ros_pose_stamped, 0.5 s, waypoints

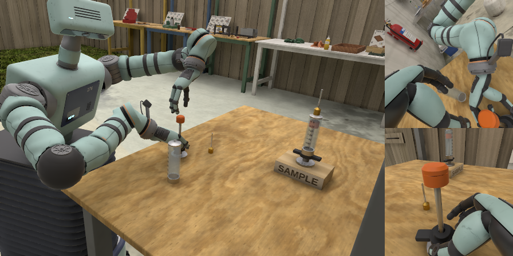R 512 -5 44, 18 69 -70, 97 -26 0, 32, tips 12 9 104, 12 70 105, 5 37 62. L 521 -32 186, 0 1 -100, 18 98 1, 53, tips 13 -6 105, 20 -72 106, 5 -72 106. Base. Camera 770 -837 480, -23 89 -39, 96 27 5
right_pose: {position: {x: 0.5116, y: -0.0046, z: 0.0443}, orientation: {x: -0.730, y: -0.561, z: -0.309, w: 0.238}}
right_gripper: {position: 0.0321}
right_thumb: {thumb_x: 0.0125, thumb_y: 0.0087, thumb_z: 0.1043}
right_index: {index_x: 0.0125, index_y: 0.0703, index_z: 0.1049}
right_middle: {middle_x: 0.0053, middle_y: 0.0366, middle_z: 0.0620}
left_pose: {position: {x: 0.5209, y: -0.0316, z: 0.1857}, orientation: {x: -0.090, y: -0.996, z: -0.003, w: 0.003}}
left_gripper: {position: 0.0533}
left_thumb: {thumb_x: 0.0129, thumb_y: -0.0064, thumb_z: 0.1047}
left_index: {index_x: 0.0199, index_y: -0.0722, index_z: 0.1055}
left_middle: {middle_x: 0.0053, middle_y: -0.0724, middle_z: 0.1056}
base: {forward: 0.0000, left: 0.0000, turn_left: 0.000}

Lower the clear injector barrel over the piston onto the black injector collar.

right_pose: {position: {x: 0.5102, y: -0.0016, z: 0.0324}, orientation: {x: -0.735, y: -0.565, z: -0.297, w: 0.230}}
right_gripper: {position: 0.0230}
right_thumb: {thumb_x: 0.0127, thumb_y: 0.0150, thumb_z: 0.1043}
right_index: {index_x: 0.0128, index_y: 0.0643, index_z: 0.1054}
right_middle: {middle_x: 0.0054, middle_y: 0.0366, middle_z: 0.0623}
left_pose: {position: {x: 0.5434, y: -0.1422, z: 0.1688}, orientation: {x: 0.074, y: -0.997, z: 0.002, w: 0.001}}
left_gripper: {position: 0.0562}
left_thumb: {thumb_x: 0.0131, thumb_y: -0.0047, thumb_z: 0.1046}
left_index: {index_x: 0.0199, index_y: -0.0731, index_z: 0.1054}
left_middle: {middle_x: 0.0053, middle_y: -0.0736, middle_z: 0.1055}
